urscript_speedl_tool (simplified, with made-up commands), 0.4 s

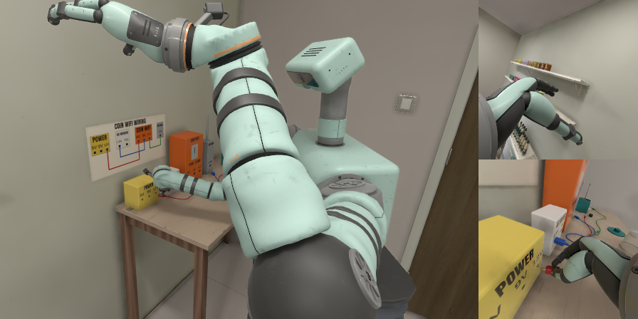R -310 585 1125, -47 84 27, 50 0 87, 0, tips 8 34 103, 14 48 105, 5 38 53. L -203 -23 423, -79 19 58, 61 38 70, 81, tips 13 10 103, 18 -89 104, 3 -89 105. Base. Camera 641, 2 33 94, 100 -7 0

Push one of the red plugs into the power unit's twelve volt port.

right: speedl(in_tool([-0.039, -0.001, -0.017, 0.43, 0.13, -0.53]), a=5)
right: rq_move(255)
right: set_thumb([-0.001, 0.011, -0.004])
right: set_index([0.000, -0.007, -0.003])
right: set_middle([0.000, 0.000, 0.000])
left: speedl(in_tool([0.001, 0.001, -0.001, 0.00, 0.00, 0.00]), a=5)
left: rq_move(0)
left: set_thumb([0.000, 0.000, 0.000])
left: set_index([0.000, 0.000, 0.000])
left: set_middle([0.000, 0.000, 0.000])
set_base([0.000, 0.000, 0.000])
